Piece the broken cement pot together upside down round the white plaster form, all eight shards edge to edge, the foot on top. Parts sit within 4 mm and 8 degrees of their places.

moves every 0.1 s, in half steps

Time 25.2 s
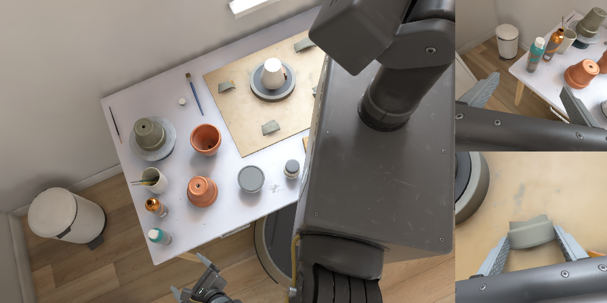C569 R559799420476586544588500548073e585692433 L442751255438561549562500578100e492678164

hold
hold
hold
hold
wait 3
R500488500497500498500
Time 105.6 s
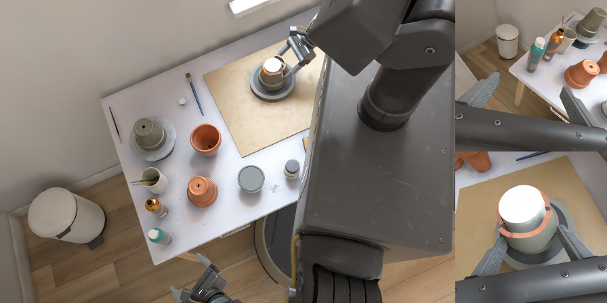C569 R518781436433569473464502593083e563671454 L442751255438561549562500578100e492678164

R501500498
hold
hold
R496504499
R492508497
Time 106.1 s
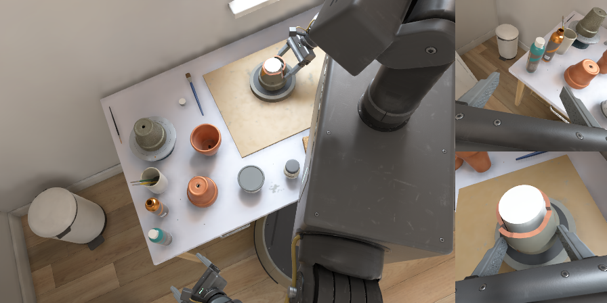C569 R518781436433569473464502593083e563671454 L442751255438561549562500578100e492678164

R491508495
R494506498
hold
hold
hold
R500500500500500500510
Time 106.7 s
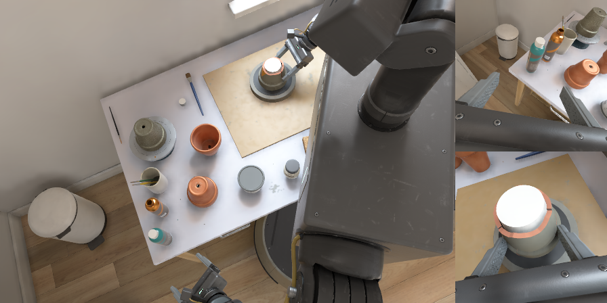C569 R517783436433569473464502593083e562672453 L442751255438561549562500578100e492678164

R500500500500500500508
hold
hold
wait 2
R506498502
R515496507499500502500
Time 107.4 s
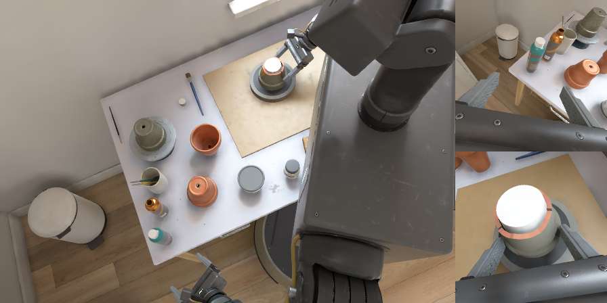C569 R517783436433569473464502593091e562672453 L442751255438561549562500578100e492678164

R521490509499500504500
R518484506
R512486504499500502500
hold
hold
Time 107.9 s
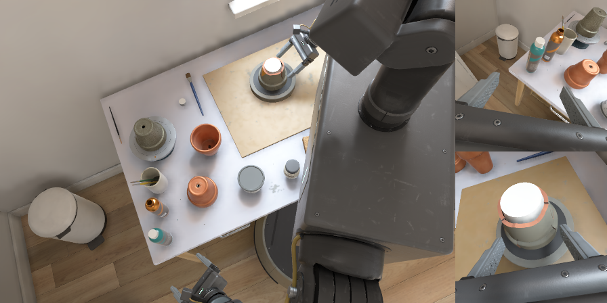C569 R521780437432567472464502593091e564671454 L442751255438561549562500578100e492678164

R500500500
hold
R500500500500500500470
hold
hold
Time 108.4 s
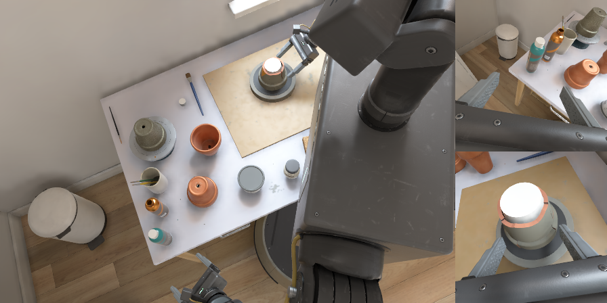C569 R521780437432567472464502593081e564671454 L442751255438561549562500578100e492678164

hold
hold
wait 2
R498500499
R495500496
R492500497
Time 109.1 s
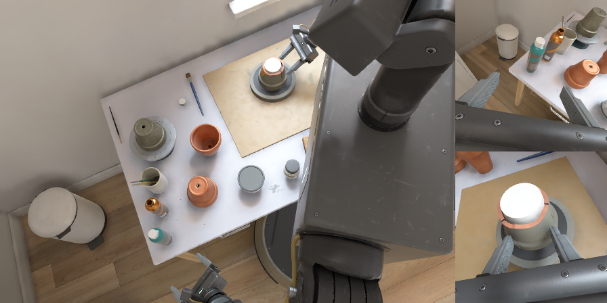C569 R520780437432567472464502593061e564671454 L442751255438561549562500578100e492678164

R492500497
hold
R502498501
R514498505
R526500512
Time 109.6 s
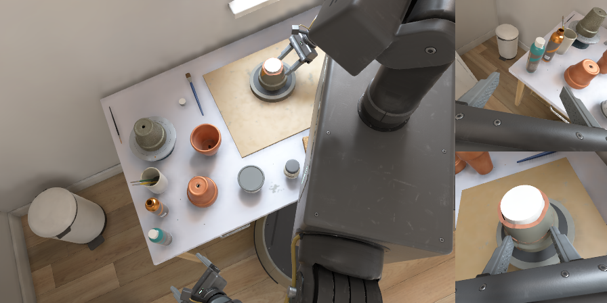C569 R520780437432567472464502593061e564670454 L442751255438561549562500578100e492678164

R536500515
R535500514
R523500510
hold
hold
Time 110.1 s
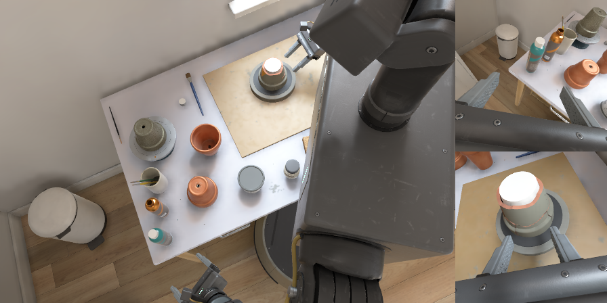C569 R527780440432567472464502593061e567671453 L442751255438561549562500578100e492678164

hold
R544500496504514495534e511498499
R588500494507528490500e528498496
R612498492507536490500
R610498491505536491500
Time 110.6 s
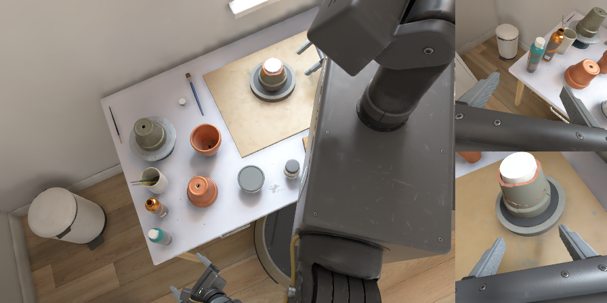C569 R538780439432571483476500597088e572671452 L442751255438561549562500578100e492679164

R612500492502536491500
R608502494499536494500
R609506493501536496500e568524461
R607508492501536496500e579516457
R610508491501536496500e583512451
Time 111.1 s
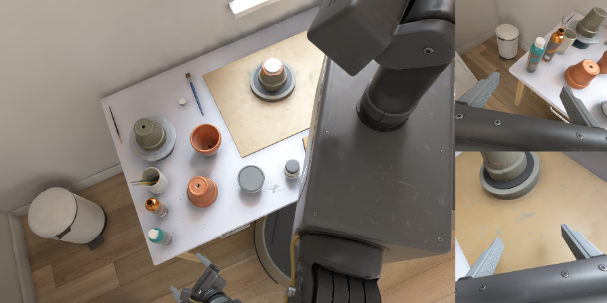C569 R567781437435576506509500600095e588676444 L442751255438561549562500578100e492679164

R610510491500534497500e583510445
R610514491498536496500e586508437
R609518493499536494500e580512433
R608524494501536496500
R600528494500534497500
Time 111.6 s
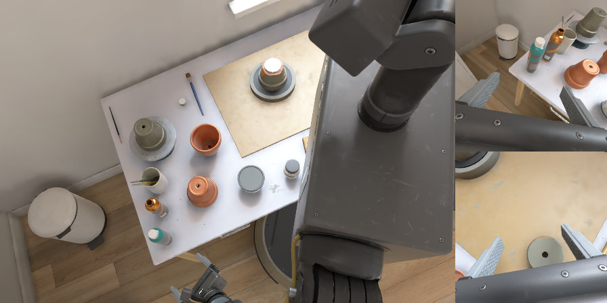C569 R599785435443578527543500590095e608679427 L442751255438561549562500578100e492678164

R563520493500522497500
hold
R500504500
hold
hold
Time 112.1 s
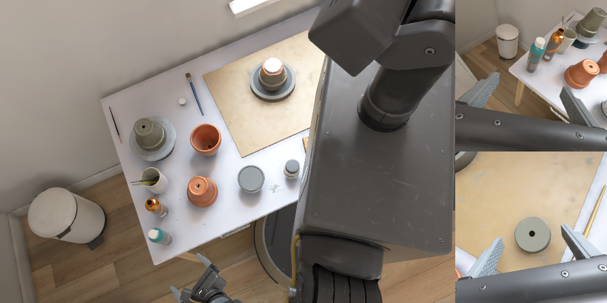C569 R607787435447579532551500586095e613682420 L442751255438561549562500578100e492679164

R488526506
R479550511
R481544511
R494524505
R500512500
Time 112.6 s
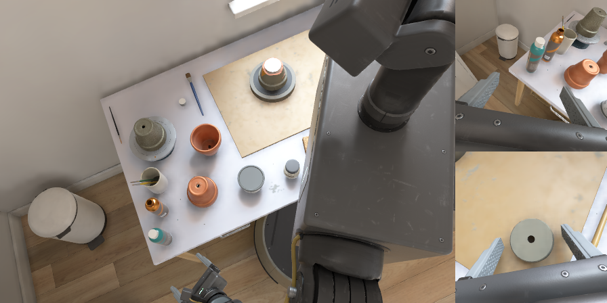C569 R604795436447579532551500586095e611688416 L442751255438561549562500578100e492678164

R500508500
hold
hold
hold
R500500500500500500460
